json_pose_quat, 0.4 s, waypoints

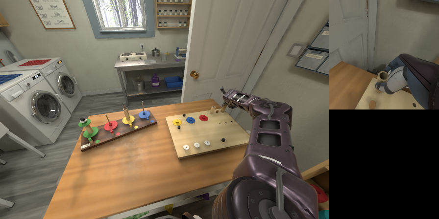R 417 -738 83, 48 -16 -86, -33 -94 -1, 10, tips 13 22 105, 13 53 105, 5 37 61, -8 34 54, -18 33 49. Base. Head -32 39. Camera 123 -49 550, 65 -41 -64, -53 -85 0
{"arm": {"position": [0.417, -0.738, 0.083], "rotation": [0.040, 0.952, -0.162, 0.257], "gripper": 0.010, "thumb": [0.013, 0.022, 0.105], "index": [0.013, 0.053, 0.105], "middle": [0.005, 0.037, 0.061], "ring": [-0.008, 0.034, 0.054], "little": [-0.018, 0.033, 0.049]}, "base": [0.000, 0.000, 0.000], "head": [-0.562, 0.687]}

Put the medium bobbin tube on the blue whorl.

{"arm": {"position": [0.417, -0.738, 0.105], "gripper": 0.000, "thumb": [0.014, 0.039, 0.100], "index": [0.015, 0.039, 0.101], "middle": [0.005, 0.037, 0.056], "ring": [-0.008, 0.034, 0.051], "little": [-0.017, 0.033, 0.046]}, "head": [-0.560, 0.687]}
